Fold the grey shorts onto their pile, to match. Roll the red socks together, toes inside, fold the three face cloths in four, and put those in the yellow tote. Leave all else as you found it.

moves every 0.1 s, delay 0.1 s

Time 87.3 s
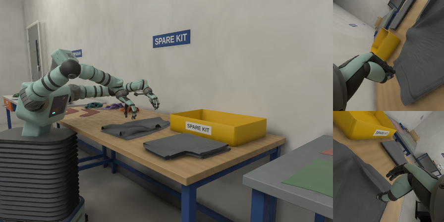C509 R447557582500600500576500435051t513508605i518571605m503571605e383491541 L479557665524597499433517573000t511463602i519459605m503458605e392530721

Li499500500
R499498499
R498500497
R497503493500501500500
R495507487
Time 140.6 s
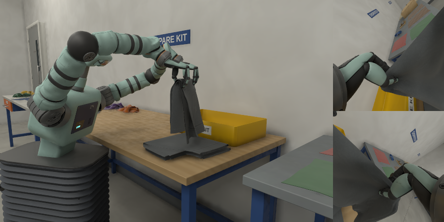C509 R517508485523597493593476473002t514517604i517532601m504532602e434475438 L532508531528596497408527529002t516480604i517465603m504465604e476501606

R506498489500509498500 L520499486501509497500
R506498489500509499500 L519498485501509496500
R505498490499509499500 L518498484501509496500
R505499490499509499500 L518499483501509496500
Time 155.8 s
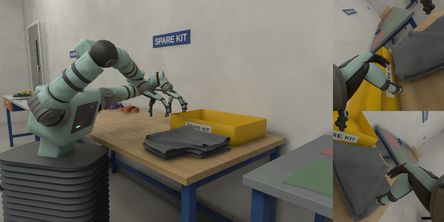C509 R490542515508600496590491457068t513499604i518580605m504580605e446480457 L513546559509599494415511552068t513501604i518420605m503420605e458520640

L511517498505504508500
L508515499505503507500
L504514499504502505500
L501513498503502503500
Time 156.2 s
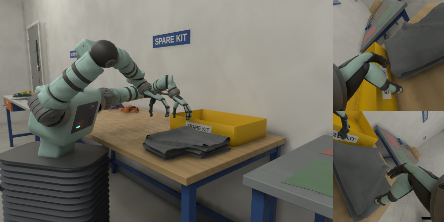C509 R490542515508600496590492457068t513499604i518580605m504580605e446480457 L517554558498600501418497557068t513501604i518420605m503420605e464524635

L500513499
L499512500
L498512500
L498512499
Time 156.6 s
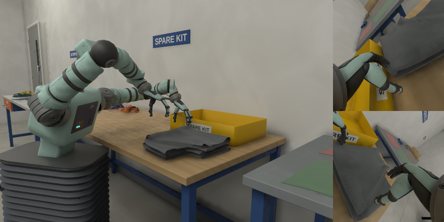C509 R490542515508600496590492457068t513499604i518580605m504580605e446479457 L518560558496600503419495558068t513501604i518420605m503420605e465527634

L498512499
L499510499
L499510499
L499508499
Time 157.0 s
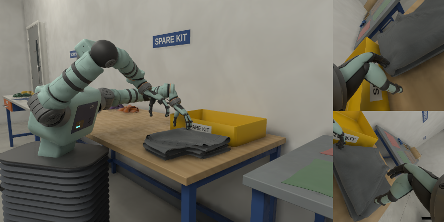C509 R490542515508600496590492457068t513499604i518580605m504580605e446480457 L518566558496600503419495558068t513501604i518420605m503420605e465530635

L499506500
L499503500m501500500
Li500501500
R499499499 L499500499m501500501
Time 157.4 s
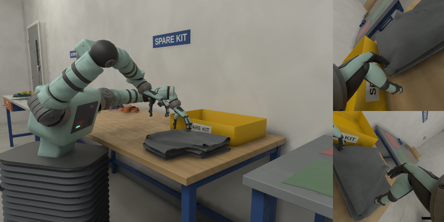C509 R490542515508600496590491457068t513499604i518580605m504580605e446480457 L518568558496600503419495558068t513501604i518421605m504421605e464531635

hold
hold
hold
L499495500
L499491500m500501500
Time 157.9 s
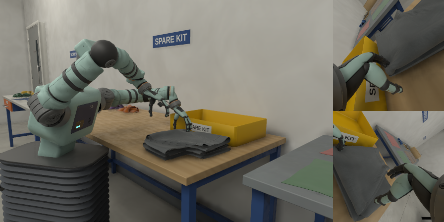C509 R490542515508600496590492457068t513499604i518580605m504580605e446480457 L518568558496600503419495558068t513501604i518421605m504420606e464531635

L499486499
L499481499m499501500
L498479499
L498479500
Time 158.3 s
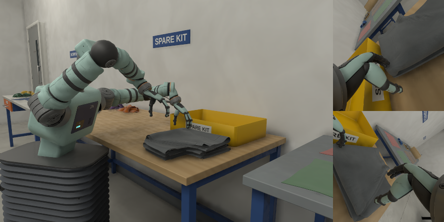C509 R490542515508600496590492457068t513499604i518580605m504580605e446480457 L518562558496600503419495558067t513501604i518421605m503421606e465529635

L499478499500499500500
L499478499500498500500
L495478501499494499500
L491478504499489498500
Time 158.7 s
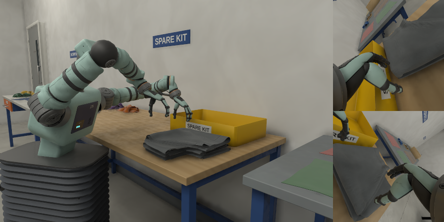C509 R490542515508600496590492457068t513499604i518580605m504580605e446480457 L517553558496600503417495556067t513501604i518421605m503421606e465525634

L486477506499487497500
L484477507499487497500
L485481507499490498500
L488486505499493499500
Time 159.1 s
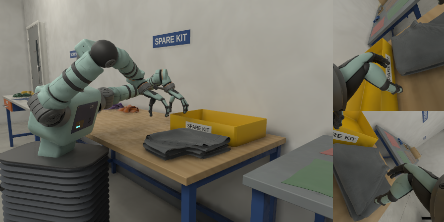C509 R490542515508600496590492457068t513499604i518580605m504580605e446479457 L513545561499600501409499541067t513501604i518421605m503421606e462518636

L494492502500496500500
hold
L499498499
hold
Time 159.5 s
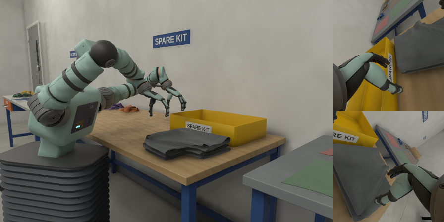C509 R490542515508600496590492457068t513499604i518580605m504580605e446480457 L510542562500600500406500535067t513501604i518421605m503421606e460516638

hold
B499502501
B496505503
B492508505
B489512507
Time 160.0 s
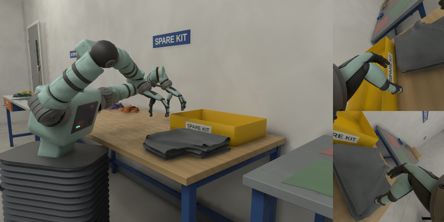C509 R490542516508600497590492457068t513499604i518580605m504580605e445480458 L510542564500600500406500534067t513501604i518421605m503421606e459515639

B486515509
B483519511
B480522513
L499499501 B478525515
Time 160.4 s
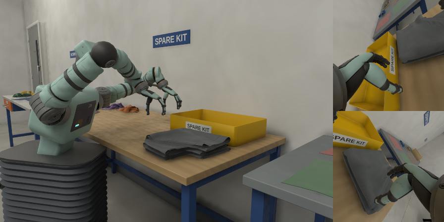C509 R485542527508600497591492460068t513499604i518580605m504580605e443479468 L504542575500600500405500532067t513501604i518421605m503421606e451515649

B475528517
B472531519
B469533521
B466536522
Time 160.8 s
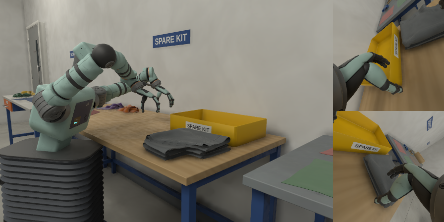C509 R477542547508600497593492465068t513499604i518580605m504580605e437479486 L493542596500600500404500527067t513501604i518421605m503421606e436515667

B464539523
B462541525
B460543527
B458546528
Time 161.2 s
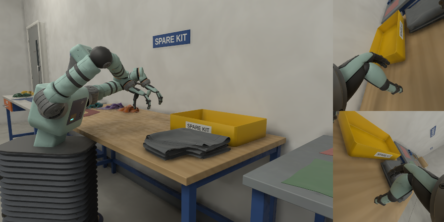C509 R463542574508600498595492471068t513499604i518580605m504580605e428479510 L475542624500600500402500520067t513501604i518421605m503421606e414515691

B456548529
B454548530
B453550531
B452551531
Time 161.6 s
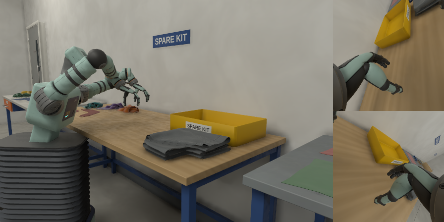C509 R444542607508600498598492480068t513499604i518580605m504580605e414479539 L451542658500600500401500511067t513501604i518421605m503421606e384515718

B451552532
B450553533
B450554533
B450554533
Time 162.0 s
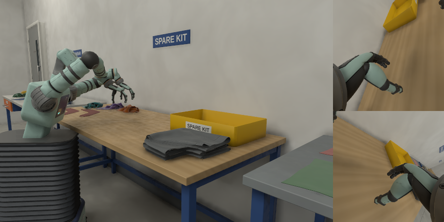C509 R419542640508600499599492490068t513499604i518580605m504580605e396479570 L421542691500600500400500501067t513501604i518421605m503421606e348515745

B449554533
B449554534
B449554533
B450553533
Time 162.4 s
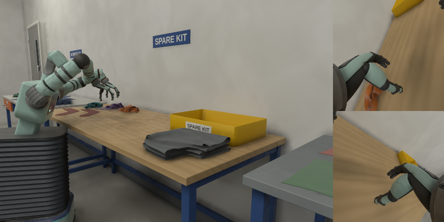C509 R389542672508600500600492500068t513499604i518580605m504580605e374479600 L387542724500600500400500491067t513501604i518421605m503421606e309515770

B450553533
B451552532
B453551531
B454549530
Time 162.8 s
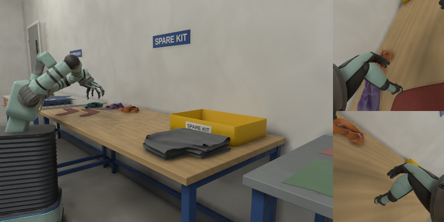C509 R357542700508600501599492510068t513499604i518580605m504580605e349480627 L349542751500600500402500481067t513501604i518421605m503421606e268516789

B455548529
B457546529
B459544527
B460542526
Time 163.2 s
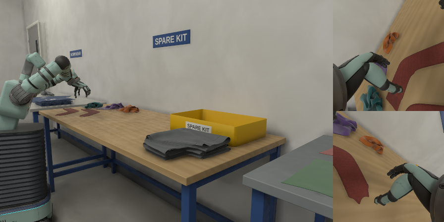C509 R330542720508600502598492518068t513499604i518580605m504580605e325480650 L318542771500600500404500473067t513501604i518421605m503421606e229516804

B462540525
B465538523
B468536521
B470533520
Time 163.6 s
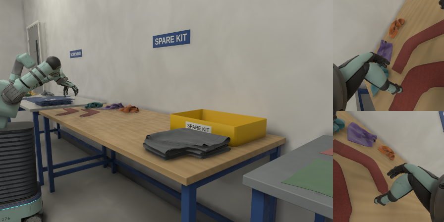C509 R298542740508600502596491526068t513499604i518580605m504580605e303480666 L282542789500600500406500465067t513501604i518421605m503421606e195516813

B473529518
B476526516
B479524514
B481521512
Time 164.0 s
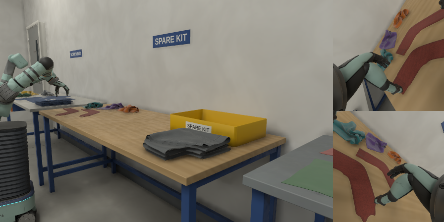C509 R277542751508600503594491532068t513499604i518580605m504580605e286480678 L258542799500600500408500460067t513501604i518421605m503421606e170516818

B484517511
B488514509
B491510506
B494507504
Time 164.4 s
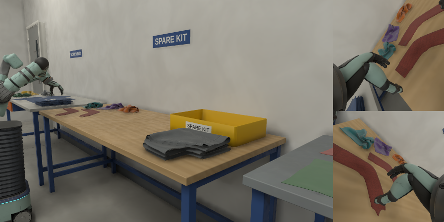C509 R264542757508600503593491535068t513499604i518580605m504580605e275480684 L243542804500600500410500457067t513501604i518421605m503421606e155516820

B497503502
hold
hold
hold
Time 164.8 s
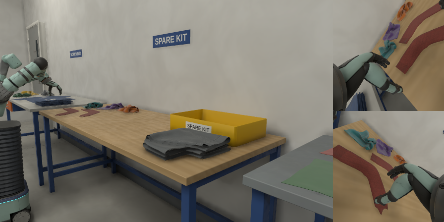C509 R261542758508600503593492535068t513499604i518580605m504580605e273480686 L240542805500600500410500456067t513501604i518421605m503421606e152516821

hold
hold
R499496498 L499495498
R499489498e495489498 L499489498e501493499
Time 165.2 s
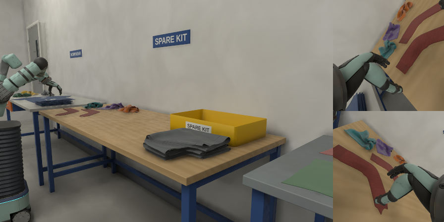C509 R261542758508600503593492535068t513499604i518580605m504580605e273480686 L241542805500600500410500456067t513501604i518421605m503421606e151516821

R499482497501500499500e490478497 L499482497501500499500e499484497
R498476497e488472496 L498475497e498477495
R497473497e488473496 L497472497e499476495
R499473498e490475496 L499473498e501478495
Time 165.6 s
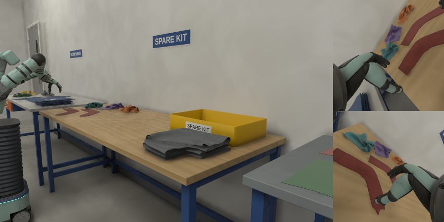C509 R261535758509600504593490535068t513499604i518580605m504580605e268471684 L240535805501600501410501456067t513501604i518421605m503421606e150509819

R501475499e491476497 L501476499e501479495
R501478499e492477498 L501478500e499478495
R500478499e492478498 L500477499e499478495
R500480498e493480499 L499478498e500480496
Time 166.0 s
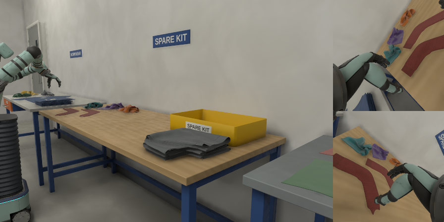C509 R261524758509600504593491535068t513499604i518580605m504580605e264459682 L240524805501600501410501456067t513501604i518421605m503421606e150498817

R500480498e493480499 L500481498e500481496
R500479499e493480499 L501479499e500480496
R500480499e493481500 L500479499e500481496
R501481499e494481500 L500481499e500482496
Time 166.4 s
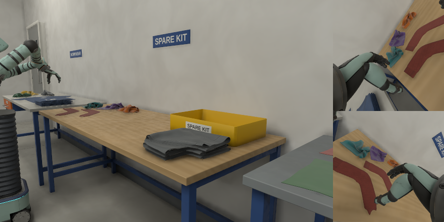C509 R261515758509600504593491535068t513499604i518580605m504580605e260449681 L240515805501600501410501456067t513501604i518421605m503421606e149488815

R501479499e493480499 L500480499e501480496
R500481499e494481500 L501481499500500500500e501481496
R500485499500500501500e495483501 L501484499e501483496
R501488499e495485502 L500488499e500485497
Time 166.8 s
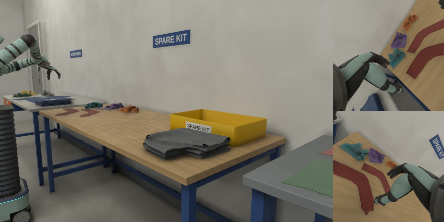C509 R261507758509600504593491535068t513499604i518580605m504580605e257440680 L240507805501600501410501456067t513501604i518421605m503421606e149480813

R501494499e497492502 L500495499
R501498499500500500500 L501499499500500501500
R501499499
hold
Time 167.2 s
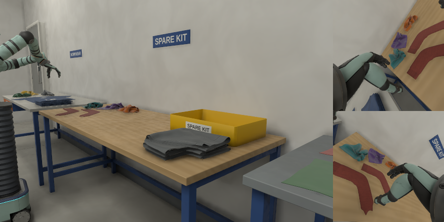C509 R261505758508600503593492535068t513499604i518580605m504580605e255435681 L240505805500600500410500456067t513501604i518421605m503421606e149475812

L499496498
hold
B505498499
B517492497
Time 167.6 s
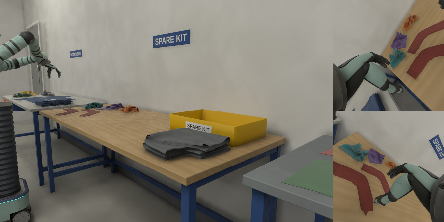C509 R262505758508600503593492535068t513499604i518580605m504580605e255435680 L241505805500600500410500456067t513501604i518421605m503421606e149475812

L503499500500500500500 B530486495
B541481494
B547478493
B546478492
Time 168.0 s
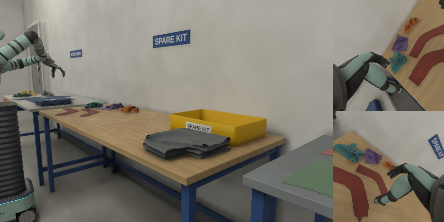C509 R274504759509600503594491534068t513499604i518580605m504580605e269436681 L254504806500600500410501457067t513501604i518421605m503421606e164476815

B540481493
B530486495
B515493497
hold
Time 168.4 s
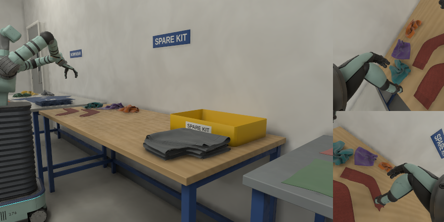C509 R298505760507600503594492532068t513499604i518580605m504580605e287435683 L278505808499600500409499459067t513501604i518421605m503421606e184475818

hold
hold
L504501500
hold
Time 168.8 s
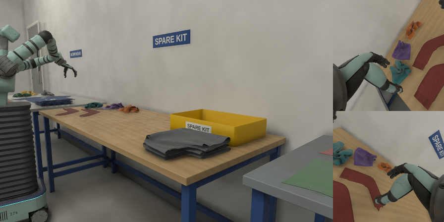C509 R295504760509600503594491532068t513499604i518580605m504580605e288435683 L276504808500600500409501459067t513501604i518421605m503421606e186475818

hold
hold
hold
hold
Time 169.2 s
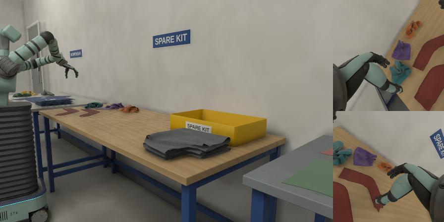C509 R298505760508600503594492532068t513499604i518580605m504580605e288435683 L279505808500600500409500460067t513501604i518421605m503421606e186475818

R506504494500502500500t500503500m500499500 L504504496500499500500t500498500
R515511490500504501500t500507500i500496500m500495500 L510511493500497500500t500494500i500504500m500504500
R523518485500505501500 L515517490501496499500
R528523481500507500500i500496500m500495500 L518522489501495499500t500495500i500504500m500504500
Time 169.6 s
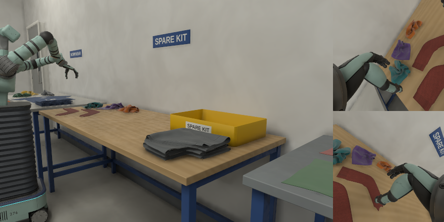C509 R300507758508600502595492529064t513502604i518579606m504578605e290436682 L279507807500600500409500458064t513499604i518422605m503422606e188477818

R527525480500508500500i500496500m500496500 L519524488501495499500t500497500i500501500m500501499
R525525481500508501500t500509500i500495500 L519525488501495499500t500486499i500509500m500505499
R523525482500507501500t500501500i500499500 L518526489501494498500t500498500i500501500m500501500
R522526483500507500500i500499500 L518527490501494498500t500502500i500501500m500501500
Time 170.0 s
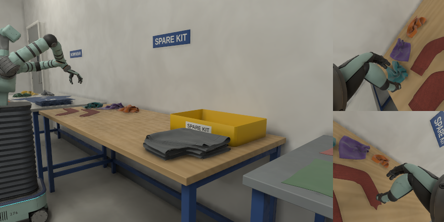C509 R312518751507600502598493519053t513507604i518573605m504573605e296442679 L288518803501600501413501451053t513492604i518427606m503426605e197482817

R522527483500508500500 L519527490501495499500
R520528484500508501500 L520527490501495499500
R519529485500508501500 L520528491501494498500
R517529486500508500500 L519529491501494498500
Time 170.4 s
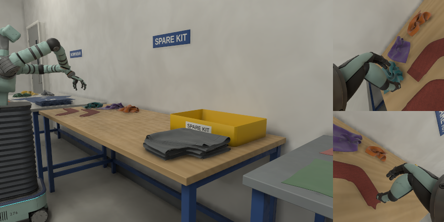C509 R321531744506600501600494507052t513507604i518572605m504572605e301449678 L297531799502600502418503444053t513493604i518428606m503427605e207489814

R515529487500507500500 L519529492501495499500
R513529487500507501500 L519529493500496499500
R512530488500507501500 L519530493500496500500
R511530489500507500500 L520530493500496500500
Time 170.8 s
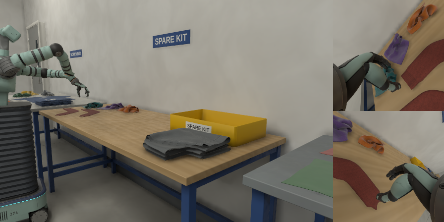C509 R329545738504600500600496496053t513507604i518572605m504572605e306458679 L306545796503600503422504437053t513494604i518428606m503427605e216498808

R510532489500507500500 L520531494499496500500
R509531490501507501500 L520531495499496500500
R507525493501506501500 L516525497500497500500
R504517495500504500500 L511517497
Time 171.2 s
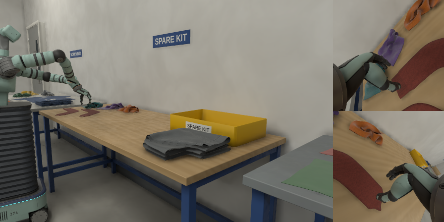C509 R334559734503600499599497485053t513507604i518572605m504572605e308468680 L315559794502600502426502432053t513494604i518428606m503427605e226506800

R501508497 L505508498
L500501499500499499500
hold
hold
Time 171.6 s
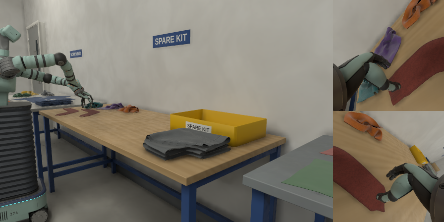C509 R335564733503600499598497481053t513507604i518572605m504572605e309472681 L319564793502600502427502431053t513494604i518428606m503427605e229509796

L499499500
hold
R499502499 L499501500
R499508499 L499507500
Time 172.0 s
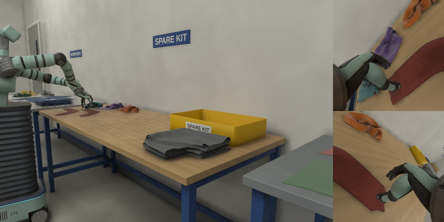C509 R335564733503600499598497481053t513507604i518572605m504572605e309472681 L318564793502600502428503431053t513494604i518428606m503427605e229509796

R499514500 L500514499
R499519500 L500519499
R499520499 L500520500e504507493
R499518499 L500518500e504506493
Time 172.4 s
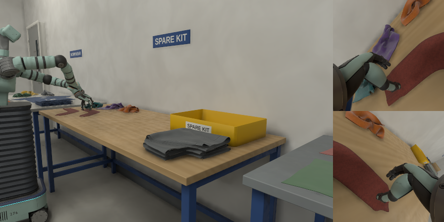C509 R335569733503600499598497481053t513507604i518572605m504572605e309477683 L319569793502600502428502431053t513494604i518428606m503427605e229512794

R499514499 L499513500
R499509499501500500500 L498509500
R499507499 L498507499
R499505499 L499505499
